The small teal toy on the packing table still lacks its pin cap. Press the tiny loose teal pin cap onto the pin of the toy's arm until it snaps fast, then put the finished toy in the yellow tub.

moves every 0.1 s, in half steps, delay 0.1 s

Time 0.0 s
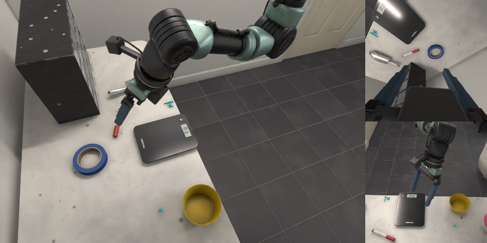C555 R474604330460590515451493413080e557570363

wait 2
R500506496497504501500
R499512491493508501500
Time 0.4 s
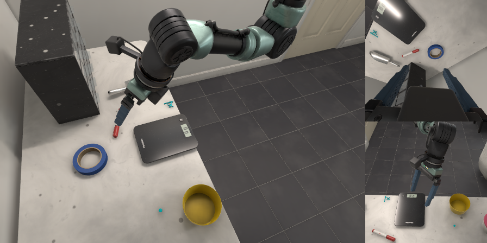C555 R474604330460590515451493413080e557570363

R502520486488514502500
R502530479481520503500
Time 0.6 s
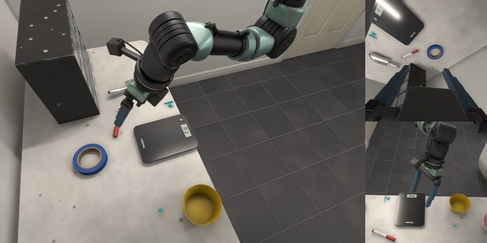C555 R474605329460591514449491415080e557570363

R502538473477524504500
R504542469473530502500
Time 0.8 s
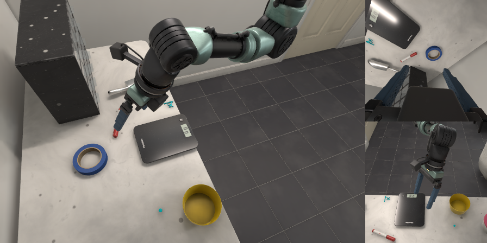C555 R474608327460591511443485419080e558570364

R508548464470534501500
R513554462466540499500
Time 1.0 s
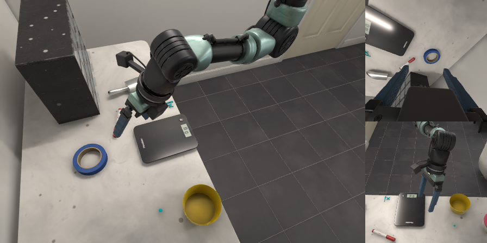C555 R475613324460592507434477428080e558570364

R518558462464544498500
R522560461461548495500
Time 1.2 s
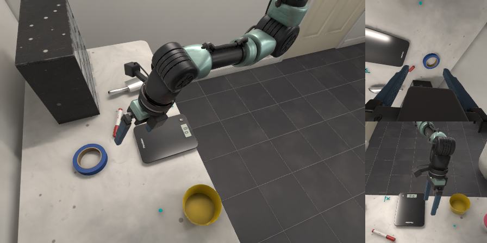C555 R476619320461592501425469442080e559570365

R525560460460552492500
R528560462459554490500
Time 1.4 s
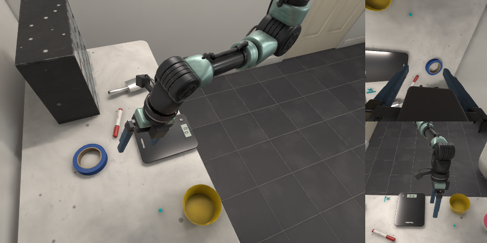C555 R478626315463593495415463462080e561570366

R531560465460554488500
R532556470461554484500
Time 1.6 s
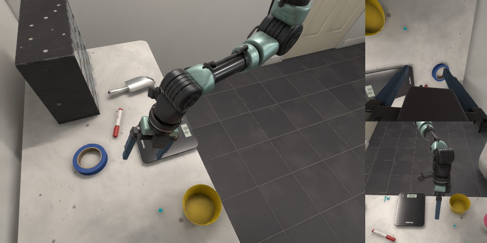C555 R481632311464593488408463486080e562570367

R535552473462554482500
R533548477466552484500e507500514
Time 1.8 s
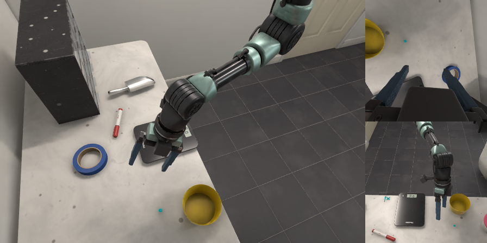C555 R485639308466592481406468510080e564570368

R531542482470548484500
R528536485473542482500
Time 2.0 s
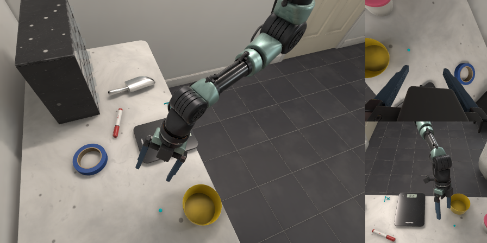C555 R488644305468592476408477533080e565570369

R523530490476538484500
R519524490481530488500
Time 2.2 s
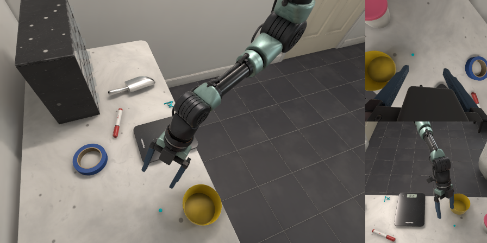C555 R492648304470591472414487549080e565570370

R515518495487524490500
R510512497491516494500
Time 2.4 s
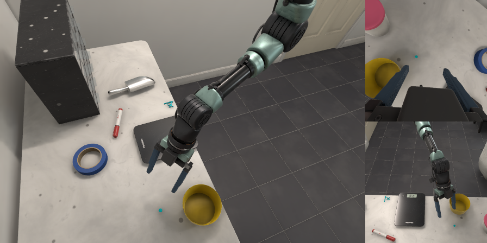C555 R494651303471590468420495560080e566570370

hold
R503500499498502499500
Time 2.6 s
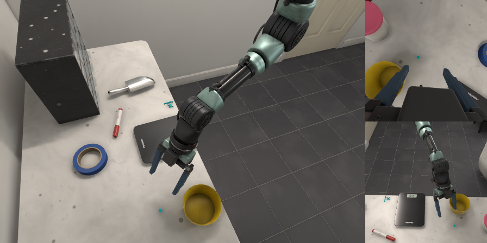C555 R495652302471590467424499566080e567570370

R500500500
R500500500
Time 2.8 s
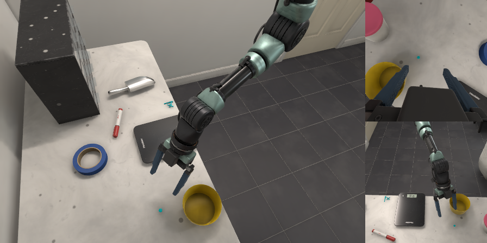C555 R495653302471590467425500566080e567570370

hold
R500506496500498500460
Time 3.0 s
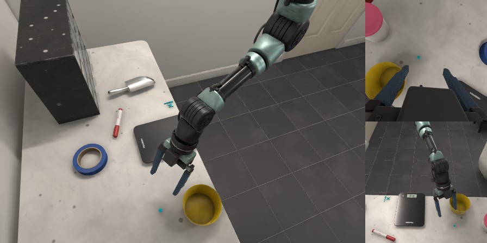C555 R495653302471590467425500566080e567570370

R501522487501498498460
R501536477500500500460
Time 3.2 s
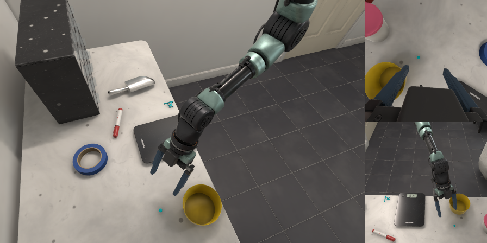C555 R495653302471590467425500566076e567570370

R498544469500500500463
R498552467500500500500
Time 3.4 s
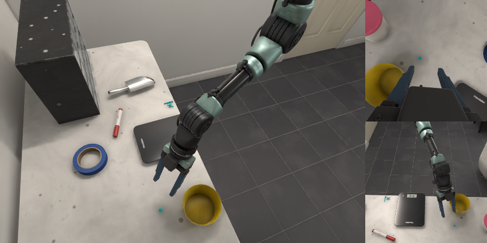C555 R495657300471590467425500566047e564570368

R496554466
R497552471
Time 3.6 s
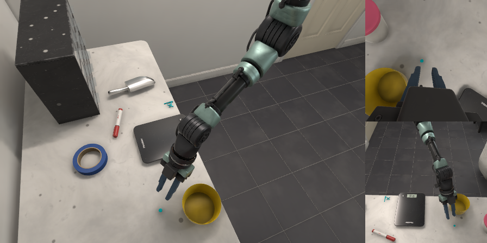C555 R495663296471590467425500566025e560570364

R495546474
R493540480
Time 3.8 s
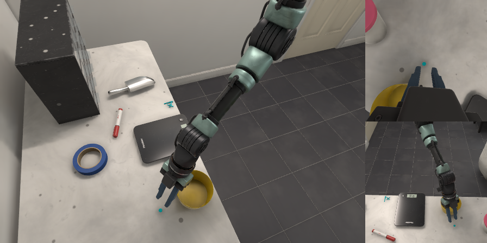C555 R494669292471590467425500566025e555570360

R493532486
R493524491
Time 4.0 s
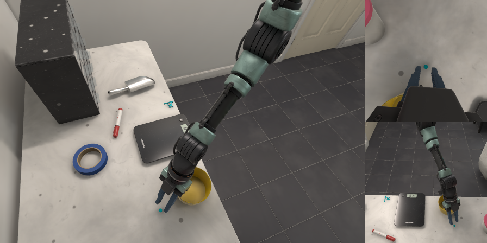C555 R494673290471590467425500566025e551569355

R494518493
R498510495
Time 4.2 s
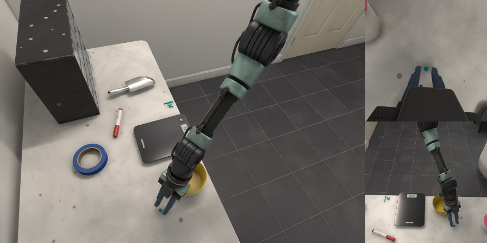C555 R493676289471590467425500566025e547567352

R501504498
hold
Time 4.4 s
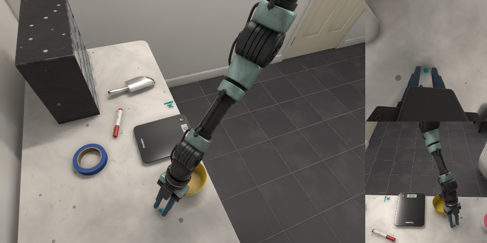C555 R493677288471590467425500566025e545567350

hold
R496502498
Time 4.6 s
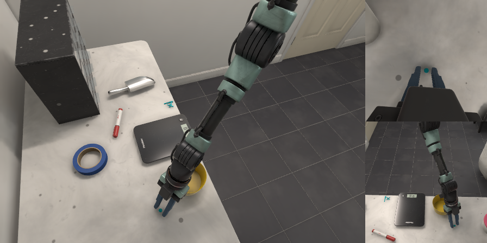C555 R493677288471590467425500566025e545566350

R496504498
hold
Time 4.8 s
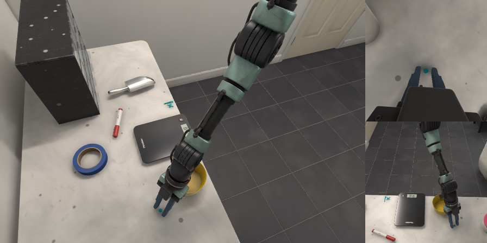C555 R492678288471590467425500566025e545566349

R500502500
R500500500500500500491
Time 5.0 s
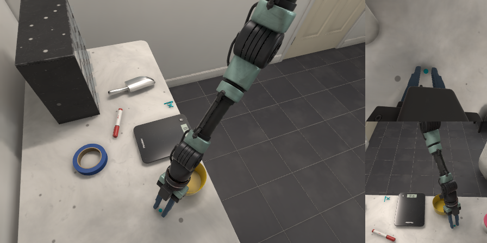C555 R492678288471590467425500566025e544566349

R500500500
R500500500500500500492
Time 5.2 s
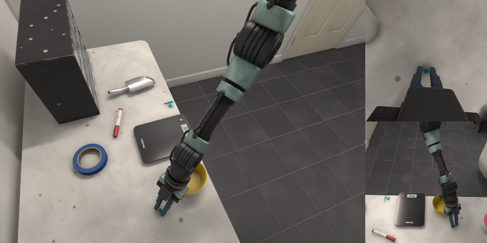C555 R492678288471590467425500566016e544566349

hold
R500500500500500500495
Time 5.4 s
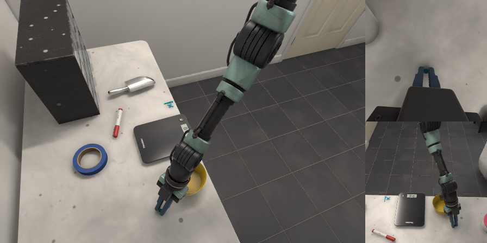C555 R492678288471590467425500566011e544566349

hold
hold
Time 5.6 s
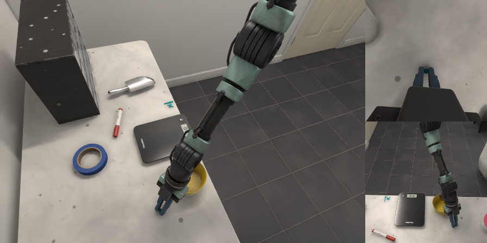C555 R492678288471590467425500566010e544566349

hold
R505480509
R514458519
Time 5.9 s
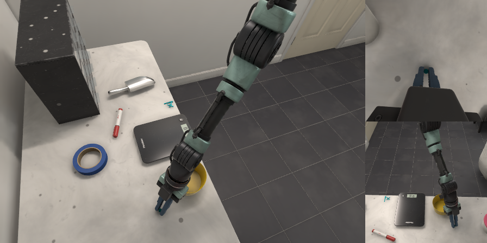C555 R492678288471590467425500566010e544566349

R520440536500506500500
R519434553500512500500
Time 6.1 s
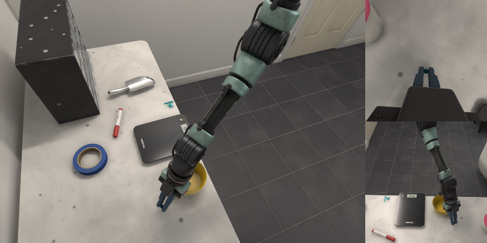C555 R494672291471590467425500566010e550568355

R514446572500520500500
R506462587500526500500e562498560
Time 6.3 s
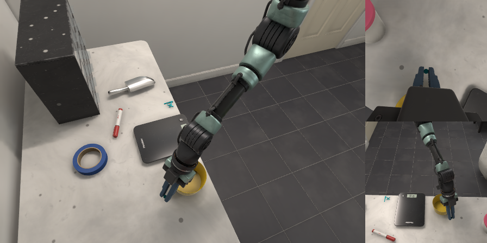C555 R496665297470590468429501570010e559570363

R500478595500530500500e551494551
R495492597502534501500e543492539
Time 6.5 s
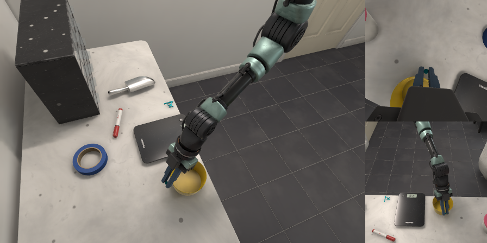C555 R497661307467590472436501577010e566570370

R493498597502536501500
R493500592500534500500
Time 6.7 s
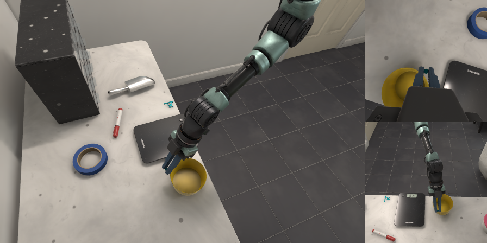C555 R496661318463590477447500585010e571569374

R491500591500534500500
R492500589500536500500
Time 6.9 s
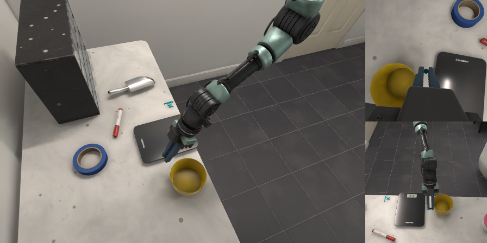C555 R495661328461590481459501591010e575568377

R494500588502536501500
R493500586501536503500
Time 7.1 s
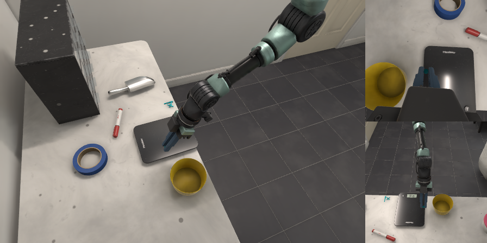C555 R494660338458590487472501596010e578567378

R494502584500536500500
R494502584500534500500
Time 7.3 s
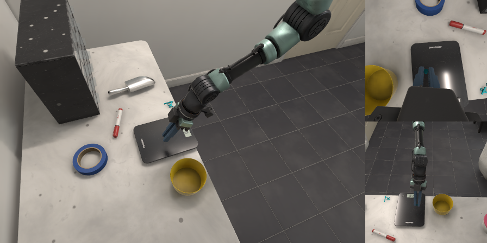C555 R493661347456590493485500599010e581566378

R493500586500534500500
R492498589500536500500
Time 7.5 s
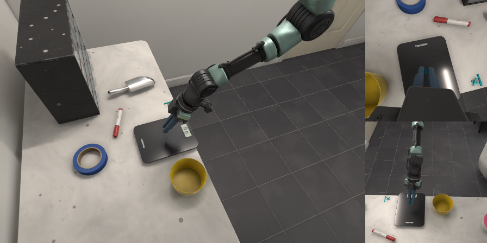C555 R493661356456590498498501600010e583566378

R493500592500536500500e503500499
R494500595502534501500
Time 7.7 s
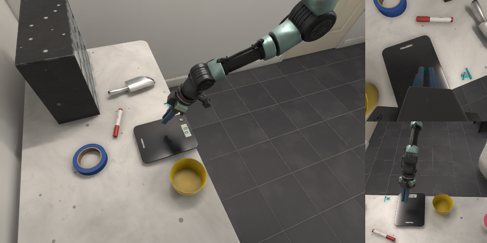C555 R492660366456590504511501599010e584566377

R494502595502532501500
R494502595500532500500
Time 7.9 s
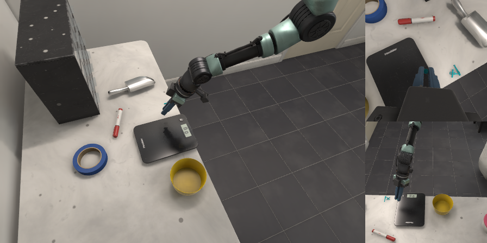C555 R491661377457590510524500597010e584566377

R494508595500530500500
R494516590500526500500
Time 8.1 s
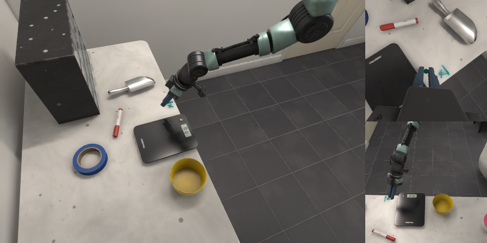C555 R490661387459590515535501594010e583566376

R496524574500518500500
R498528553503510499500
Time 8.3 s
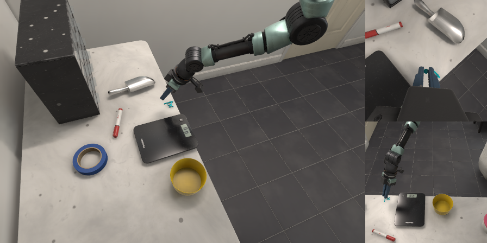C555 R490663397460590518544501590010e580567375

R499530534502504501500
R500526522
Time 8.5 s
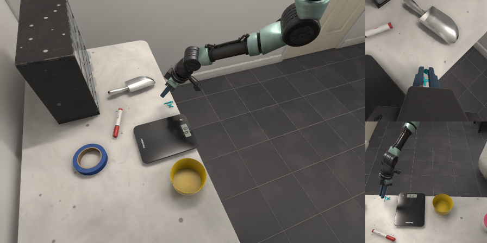C555 R489667402461590520546500589010e577568375

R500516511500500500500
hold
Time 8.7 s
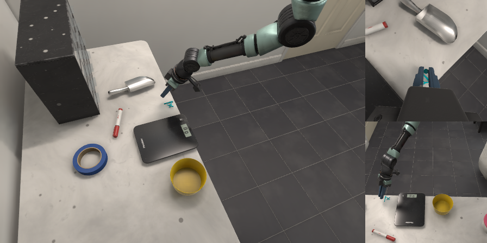C555 R489669404460590520546501589010e574568374

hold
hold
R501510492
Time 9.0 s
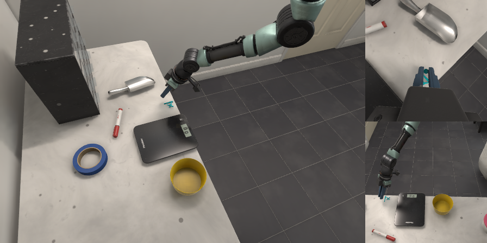C555 R489669404461590520546500589010e574569374

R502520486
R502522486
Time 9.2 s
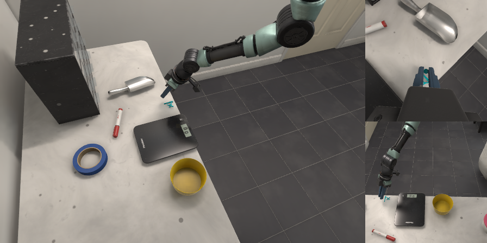C555 R490670403461590520546500589010e573569374

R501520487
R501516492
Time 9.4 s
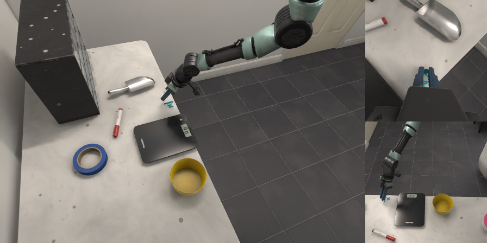C555 R490673402461590520546500589010e572569373

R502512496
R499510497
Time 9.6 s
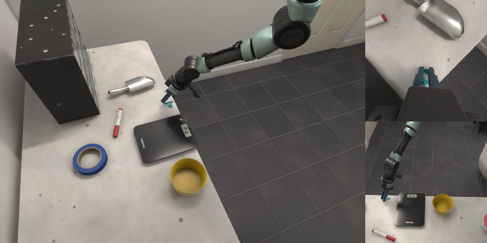C555 R490675401461590520546500589010e571569373

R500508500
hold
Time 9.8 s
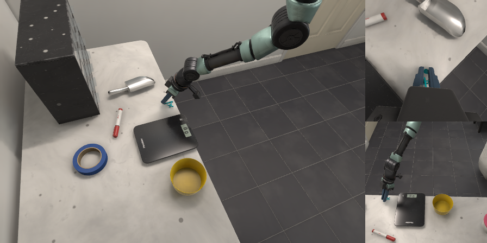C555 R490676400461590520546501589010e570569373

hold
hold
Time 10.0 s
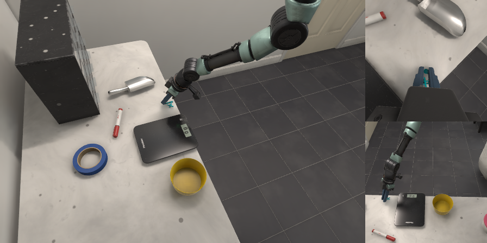C555 R490676400461590520546500589010e569569373

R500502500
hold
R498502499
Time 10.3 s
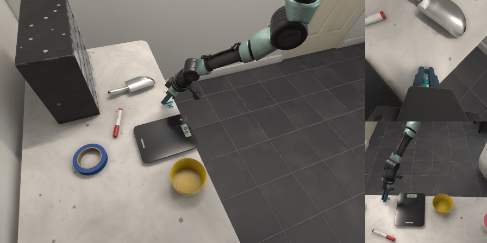C555 R490677400461590520546500589010e569569372

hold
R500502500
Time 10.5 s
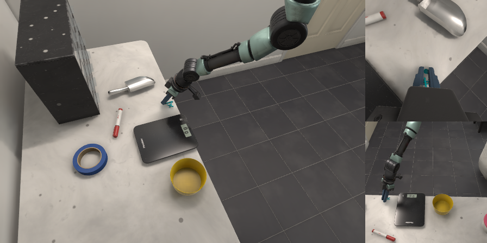C555 R490677400461590520546500589010e569569372

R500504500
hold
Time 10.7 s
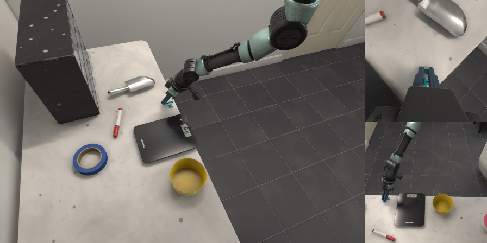C555 R490677400461590520546500589010e569569372

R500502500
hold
